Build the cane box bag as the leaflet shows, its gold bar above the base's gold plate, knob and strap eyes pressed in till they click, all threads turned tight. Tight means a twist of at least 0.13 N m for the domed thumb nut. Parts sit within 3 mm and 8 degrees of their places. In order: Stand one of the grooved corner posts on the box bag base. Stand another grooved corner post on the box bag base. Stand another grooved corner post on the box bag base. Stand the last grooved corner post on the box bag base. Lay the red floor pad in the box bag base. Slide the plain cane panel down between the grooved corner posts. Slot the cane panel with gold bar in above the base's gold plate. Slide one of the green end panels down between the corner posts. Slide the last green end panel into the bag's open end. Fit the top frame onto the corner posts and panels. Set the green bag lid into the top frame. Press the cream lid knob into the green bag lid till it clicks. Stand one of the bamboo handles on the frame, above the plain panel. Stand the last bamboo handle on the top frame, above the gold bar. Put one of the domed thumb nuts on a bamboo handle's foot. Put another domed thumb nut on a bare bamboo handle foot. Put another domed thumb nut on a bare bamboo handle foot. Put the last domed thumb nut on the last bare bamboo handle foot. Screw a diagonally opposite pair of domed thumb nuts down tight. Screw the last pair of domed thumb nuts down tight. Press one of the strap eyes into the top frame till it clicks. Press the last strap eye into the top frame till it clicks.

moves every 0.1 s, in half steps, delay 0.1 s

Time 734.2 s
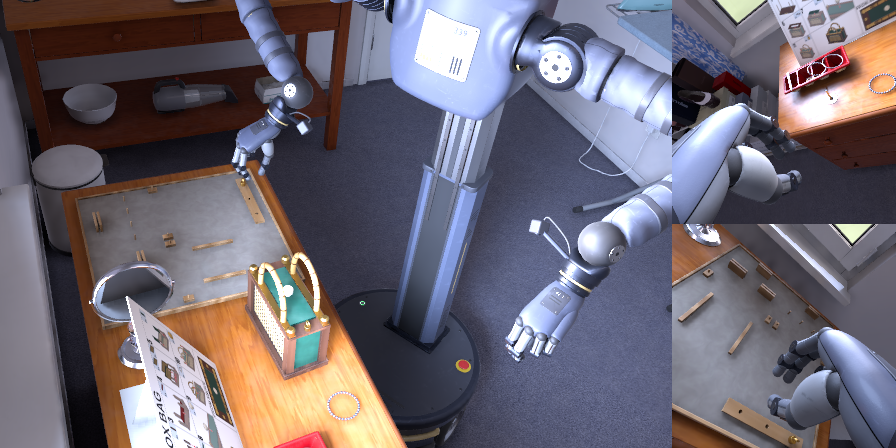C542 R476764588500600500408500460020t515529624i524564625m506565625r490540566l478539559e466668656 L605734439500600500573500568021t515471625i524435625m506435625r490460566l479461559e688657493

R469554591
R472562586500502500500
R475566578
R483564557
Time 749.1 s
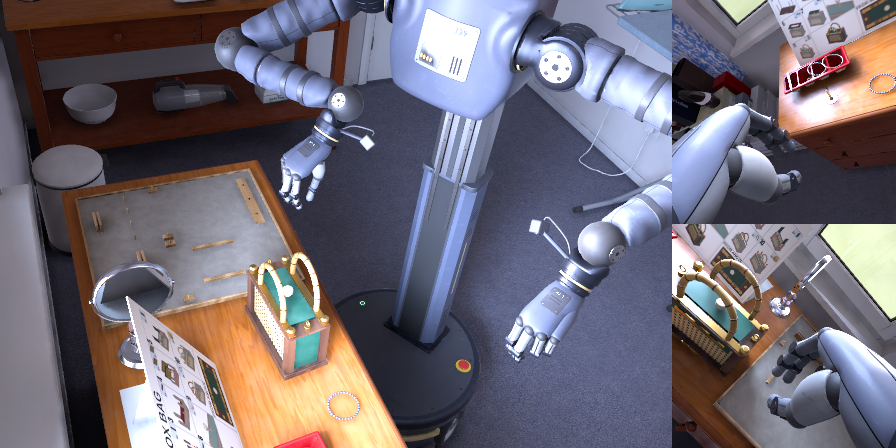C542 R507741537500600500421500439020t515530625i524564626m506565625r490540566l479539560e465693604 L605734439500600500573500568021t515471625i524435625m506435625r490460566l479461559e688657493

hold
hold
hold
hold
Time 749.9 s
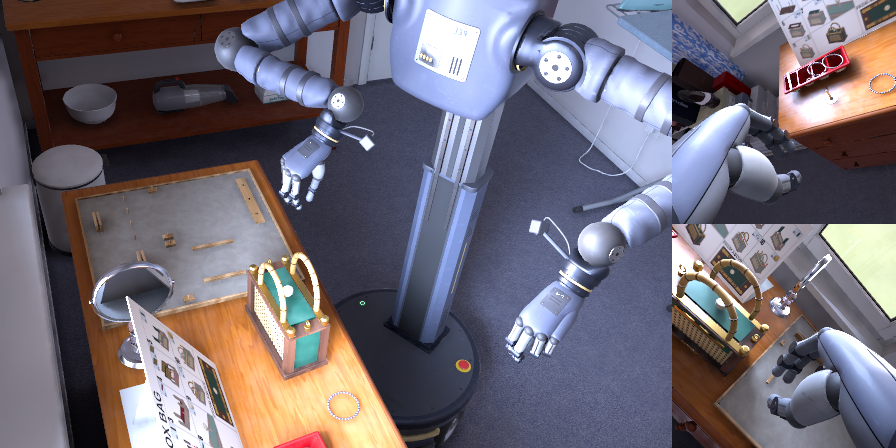C542 R507741537500600500421500439020t515530625i524564626m506565625r490540566l479539560e465693604 L605734439500600500573500568021t515471625i524435625m506435625r490460566l479461559e688657493

done
